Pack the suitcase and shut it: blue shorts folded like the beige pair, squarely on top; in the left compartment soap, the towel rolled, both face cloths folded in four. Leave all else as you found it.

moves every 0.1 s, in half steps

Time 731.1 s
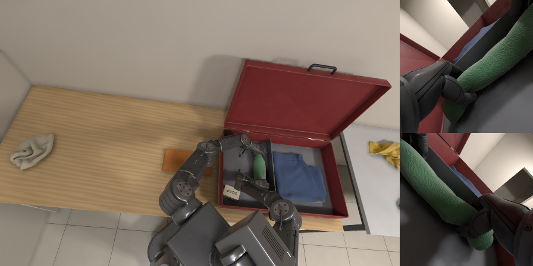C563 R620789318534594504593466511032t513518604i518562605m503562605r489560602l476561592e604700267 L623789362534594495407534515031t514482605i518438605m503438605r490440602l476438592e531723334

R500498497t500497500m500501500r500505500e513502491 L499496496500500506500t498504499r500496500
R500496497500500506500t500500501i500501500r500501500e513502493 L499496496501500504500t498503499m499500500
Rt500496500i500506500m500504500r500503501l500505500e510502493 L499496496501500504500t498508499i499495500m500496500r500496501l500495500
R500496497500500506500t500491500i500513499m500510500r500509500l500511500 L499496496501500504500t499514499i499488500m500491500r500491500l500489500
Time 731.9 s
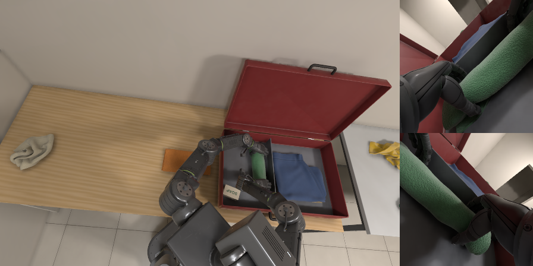C563 R620788317530595503595470511073t512497605i518584605m503581605r489581602l477580590e608700266 L623788362529596495406529516076t511508603i517419605m503419605r490419602l477420590e532721336

R501498499500500506500i500498501 L499500496t501509498l500497499
Rl500502499 L499500496500500503500t501504499
R500496497500500506500 L499498496500500503500t501500500
Re510504491 L499498496501500504500t501497501
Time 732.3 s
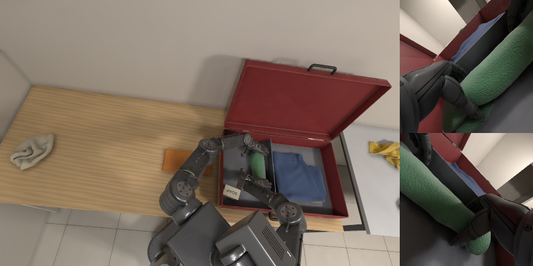C563 R620788318527596503596473511074t512496605i518582606m503583605r489583602l477583588e609700265 L623788362527596495405527515080t512514602i517417605m503418605r490417602l477417589e532720336

Lt501495501
R500498497500500503500 L499496496501500504500t501494502
R500498497500500503500 Lt501493502
R500498497500500506500 L499496496500500503500t500493502
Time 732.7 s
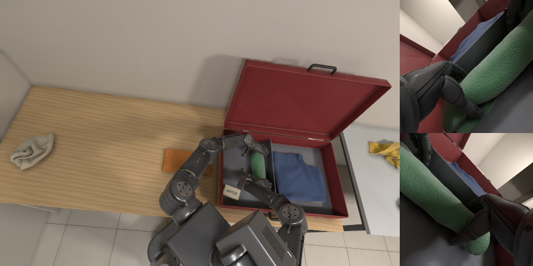C563 R620788318525597503596474511074t512496605i518582606m503583605r489583602l477583588e611700264 L623788362524597496404525516079t513509603i517417605m503418605r490417602l477417589e533719336

Re509506495 L499496496500500503500t500493502
L500496497501500504500
R500490497500500503500t500496500i500504500m500504500r500504500l500502499 L500488497t500501500i500497500m500496500r500496500l500497498
R501472499500500506500 L500470497501500504500
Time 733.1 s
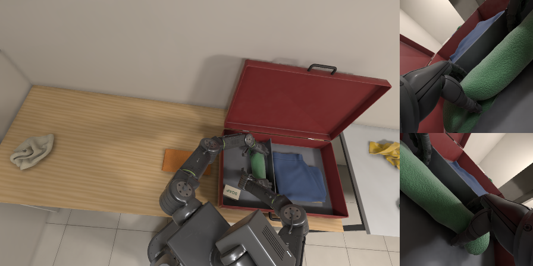C563 R620788317523597502597477511075t512495605i518583606m503584605r489583602l477584588e612700263 L623788362522597496404523516074t513504605i517416605m503417605r490416602l477417588e533719337

R501456499500500506500l500502499e518462499 L500454497501500504500t500504499
R500446497500500506500e521450497 L499444496503500506500i500499500
R500440497498500507500e518440499 L497438494501502507500
R497432497498500507500e515438502 L496432496
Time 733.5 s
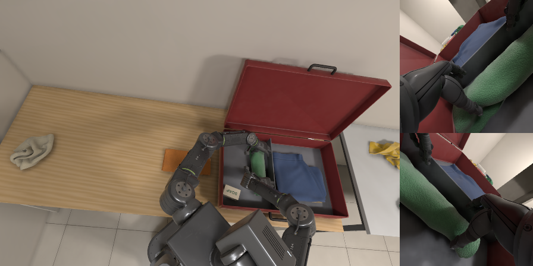C563 R620780318520598502597480511081t513492604i518586605m503587605r489586602l477586587e615693263 L623780362520598497403520516080t513507604i517414605m503414605r490413602l477417588e530713341

R497426497498500507500e516430499 L496426496500500506500
R496424498500500506500e513434499 L496422496500500506500
R496422498500500506500e514432495 L494420497501500507500
R496422498498500507500 L494420497501500507500
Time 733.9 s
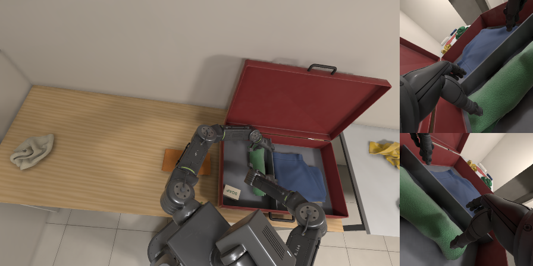C563 R620768318517599502598483511081t513492604i518586605m503587605r489586602l477586587e618682262 L623768362517599497403517516080t513508604i517413605m503414605r490413602l477417588e527704347

R494432497e507444493 L494430497
R497456497e503460494 L496454496
Re497478500 L496478496500500503500
hold
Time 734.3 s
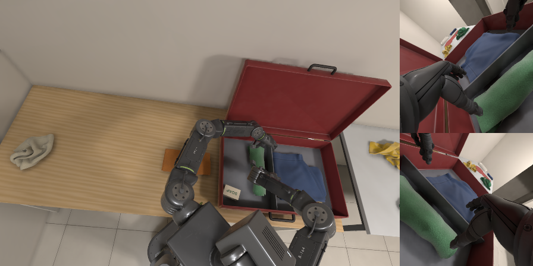C563 R619760318514599502598486511081t513492604i518586605m503587605r489586602l477586587e619674261 L622760362514599498402514516080t513508604i517413605m503414605r490413602l477417588e525698349

hold
hold
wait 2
L500498494
R500498497 L500496494
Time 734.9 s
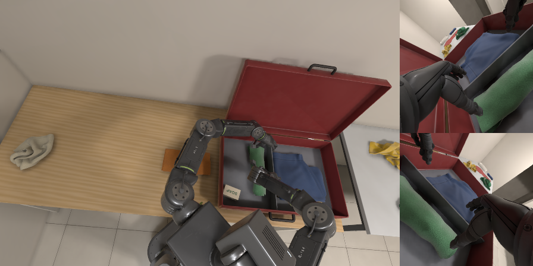C563 R619760318514599501598486511081t513492604i518586605m503587605r489586602l477586587e619674262 L622760362514599498402514516080t513508604i517413605m503414605r490413602l477417588e525698349

hold
hold
hold
R514488479501492501500t500504501i500498500m500498500r500498500e528494477 L462492494t500496500i500504500m500502500r500502500l499500500
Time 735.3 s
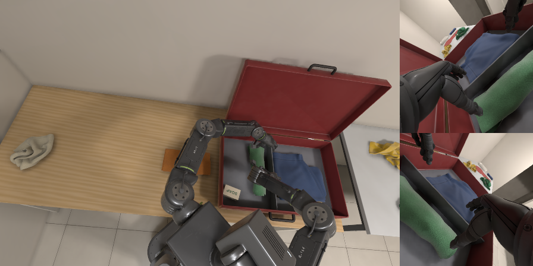C563 R619760318514599501598486511081t513492604i518586605m503587605r489586602l477586587e619674262 L622760362514599498402514516080t513507604i517414605m503414605r490413602l477417588e525698349

R527480464501482501500t500506501m500499500r500497500l500498501 L427484491500498503500t500494501i500504501m500501500r500504500
R537470449501476501500t500517502i500493501m500496500 L394478489501498504500t500485502i500507501m500504500
R539468445500472503500t500501500i500499500m500499500 L384474487501498504500t500497500i500502500m500501500
R539468442499472501500t500509501i500494501m500496500 L380474485500498506500t500503500i501500500m500502500e393462517
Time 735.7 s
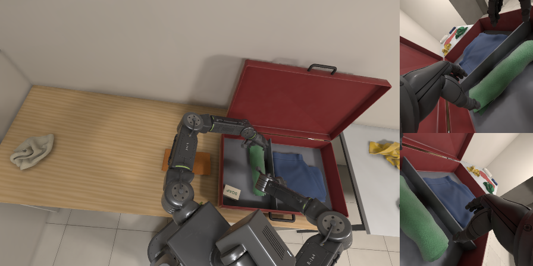C563 R625755311513599503596487524068t513502605i518582606m503584605r489584602l477584588e626669254 L606756361512599499402512515067t513498605i517420606m503417605r490417602l477419589e511694353

R542468442499472501500t500493499i500501500m500499500e555466427 L382474487500498506500
R542470442499474501500e551470426 L383478488500496506500i500498500
R541472444500474503500t500495499i500501499m500498500r500498500l500501500e549466420 L383482485t500498500i500502500m500503500r500503500l500501501
R536476445499474501500t500504500i500499500r500497500l500498501 L385490484498496504500i500504500m500504500r500504500
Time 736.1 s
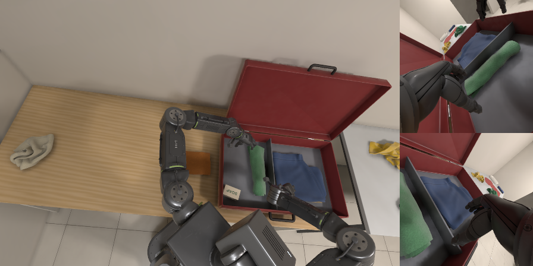C563 R631751302512599505591487538071t513498605i518581606m503582605r489583602l477584588e635663242 L587753360510599500401510513071t513503605i518419606m503418605r490419602l477419589e493688354

R533480445499474501500t500501500i500500499r500498500l500501500 L388496481497498506500t500497500
R531482445499474501500t500506500i500498500m500498500l500498501e537488419 L390502481498498507500t500498500i500501500m500501500
R529486446499476501500t500497500i500500499m500499500e540502411 L393508481500498506500t500487501i500506501m500504500
R529488446499476501500m500501500e541514405 L393510481500496506500t499500500i499500500m500501500
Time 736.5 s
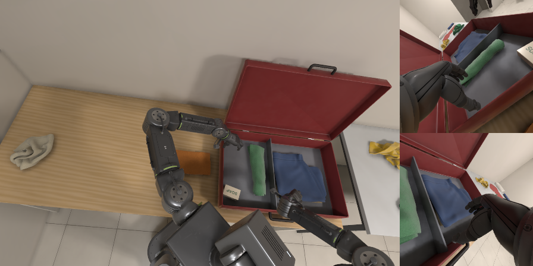C563 R636748293510599506585488551067t513501605i518580605m503580605r489581602l477582589e641660229 L569754358508600500401508511060t513496606i518424606m503422605r490421602l477420590e477686351

R529490446499476501500i500501500m500501500e538520400 L395512480t500490500i500506500m500504500
R529490446500476503500e533524397 L393512481500496506500t500506499i500497499m500499500
R528488447501476501500e526526395 L392512480t500497500i500501500m500501500
R526490449501476501500e520526395 L395514480500496506500t500507499i500496499m500498500
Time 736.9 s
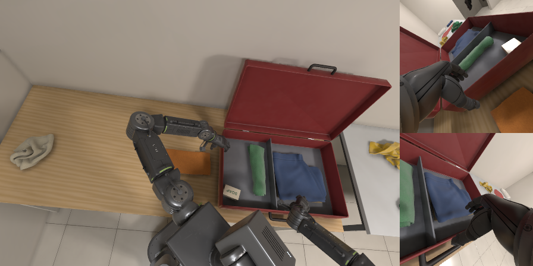C563 R641746285508599507577489563071t513498605i518581605m503581605r489581602l477582589e646663212 L552756355506600500401505509060t513496605i518424606m503423605r490421602l477420590e462684344

R525490450500476500500e513528401 L399518482t500504499i500498500
R523492454500480500500e508524408 L407526482500496506500
R522494458500484500500e503522421 L413534482
R518496464500488500500e500518435 L419540483
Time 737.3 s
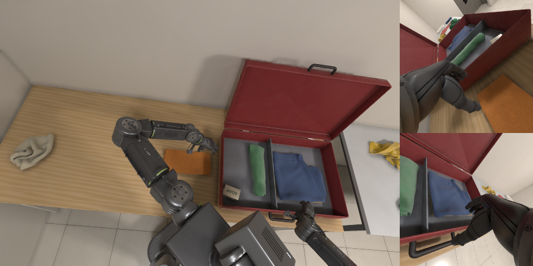C563 R644745278507599508570489571071t513498605i518581605m503581605r489581602l477582589e648667197 L537760353503600500400503507066t512500604i518421606m503422605r490421602l477420590e451683337

R514496468500488500500e498516442 L423544484498498504500
R513496469500488500500e495516450 L424548486
R514496471500490500500e495516447 L426548484501498504500
R512496472500490500500e493516452 L430550486501500504500
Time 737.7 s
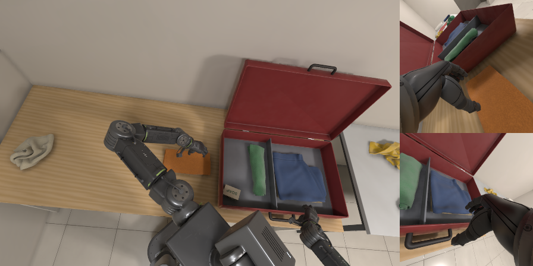C563 R647745274507599508565489575071t513498605i518581605m503581605r489581602l477582589e647670187 L525768350502600500400502507066t512500604i518421606m503422605r490421602l477420590e446681332

R512496475500490500500e493514457 L437548488501500504500
R509498481e494516467 L448550488
R506500486e497512476 L461548493
R503500492e498512486 L473548495
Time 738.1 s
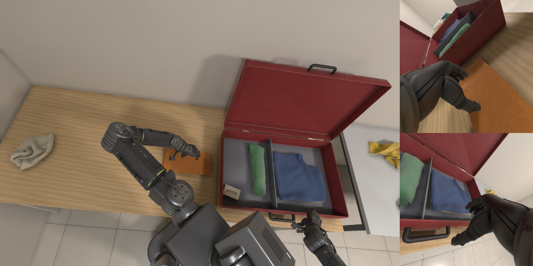C563 R648745271507599508562490578071t513498605i518581605m503581605r489581602l477582589e646672181 L517776349500600500400500507066t512500604i518421606m503422605r490421602l477420590e444681330

Re499506496 L482546495
L489534497
hold
hold
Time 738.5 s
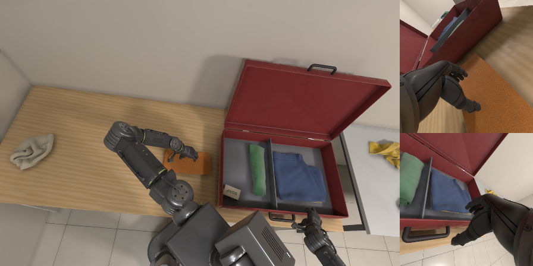C563 R648745271507599508562490578071t513498605i518581605m503581605r489581602l477582589e646673180 L515781349500600500400500507066t512500604i518421606m503422605r490421602l477420590e446683332

hold
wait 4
L501500499
hold
hold
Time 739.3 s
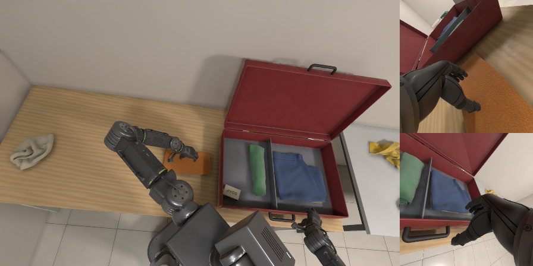C563 R648745270507599508562490578071t513498605i518581605m503581605r489581602l477582589e646673181 L515782349500600500400500507066t512500604i518421606m503422605r490421602l477420590e447683332

hold
L499514499t500497500i500502500m500503500r500503500
L501528499t500495500i500501500m500501500l500503501
L501542499t501484500i500506500m500504500
L503544500t500498500i500499500m500501500l500502501
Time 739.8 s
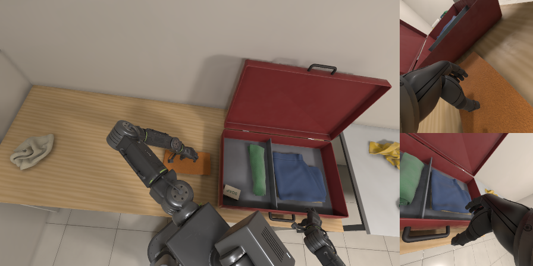C563 R648745270507599508562490578071t513498605i518581605m503581605r489581602l477582589e646673181 L516785349500600500400500507058t513495604i518423606m503423605r490424602l477422590e449685335

L501538499t500503500i500501500l500501501
L499530499
L499524499t500504500
L497520497
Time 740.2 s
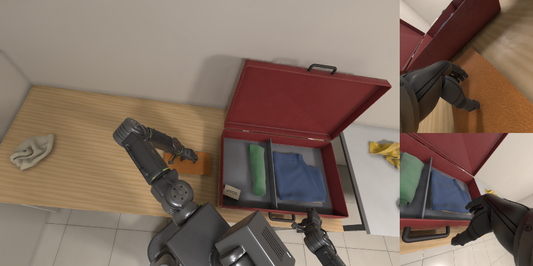C563 R648745271507599508562490578071t513498605i518581605m503581605r489581602l477582589e646673180 L516791349500600500400500507060t513497604i518424606m504425605r490424602l477423591e453686338

L499514499
hold
hold
hold
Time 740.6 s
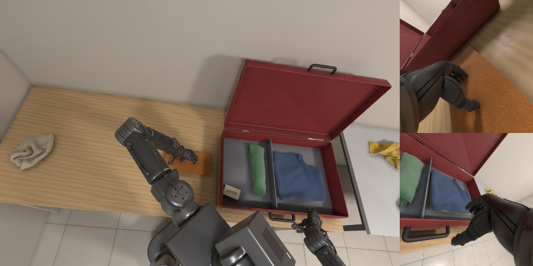C563 R648745270507599508562489578071t513498605i518581605m503581605r489581602l477582589e646673181 L516792349500600500400500507060t512497604i518424606m503424605r490424602l477423591e454687339

hold
Lt500497500i500502500m500503501r500503500l500502501
Lt500493500m500502500r500506500l500505501
Lt501480499i500509500m500505500
Lt502467495i500516499m500509499l500504500
Lt503467493i500519499m500511499r500503500l500503500
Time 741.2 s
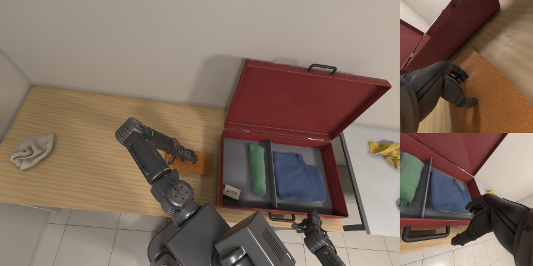C563 R648745270507599508562490578071t513498605i518581605m503581605r489581602l477582589e646673181 L516792349500600500400500507042t513483604i518429605m503428605r490429602l477428592e455687339

Li500517498m500512499r500507500l500507500
Lt501494498m500510499r500512500l500511500
Lt499504502i500507499m500508500r500512500l500512500
Lt499506503
